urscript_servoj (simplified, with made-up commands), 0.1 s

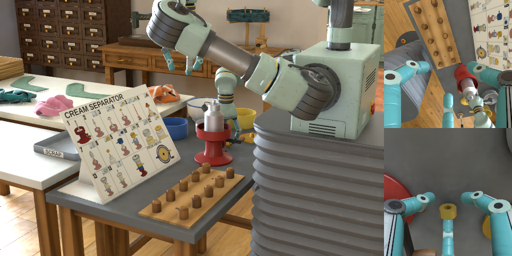R joints 75 51 -88 102 -132 99 -40, 484 -286 25, 0 0 -100, -48 -88 0, 47, tips 0 -32 147, 27 16 146, -28 16 147. L joints 119 27 -85 97 -109 131 37, 437 108 382, 0 0 -100, 98 19 0, 67, tips 0 42 146, 36 -21 146, -36 -21 147. Torso joints 273. Base. Camera -263 1374 675, 45 -84 -32, -88 -47 0
right: servoj([1.3140, 0.8887, -1.5414, 1.7749, -2.2966, 1.7255, -0.7027])
right: rq_move(170)
right: set_thumb([0.000, -0.032, 0.147])
right: set_index([0.027, 0.016, 0.146])
right: set_middle([-0.028, 0.016, 0.147])
left: servoj([2.0840, 0.4799, -1.4871, 1.6903, -1.8997, 2.2833, 0.6525])
left: rq_move(134)
left: set_thumb([0.000, 0.042, 0.146])
left: set_index([0.036, -0.021, 0.146])
left: set_middle([-0.036, -0.021, 0.147])
set_torso([0.273])
set_base([0.000, 0.000, 0.0000])

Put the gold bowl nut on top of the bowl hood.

right: servoj([1.3227, 0.8732, -1.5419, 1.7438, -2.2896, 1.7283, -0.7190])
right: set_thumb([0.000, -0.032, 0.146])
right: set_index([0.028, 0.016, 0.147])
right: set_middle([-0.027, 0.016, 0.147])
left: set_index([0.036, -0.020, 0.146])
left: set_middle([-0.037, -0.021, 0.147])
set_base([0.000, 0.000, -0.0004])
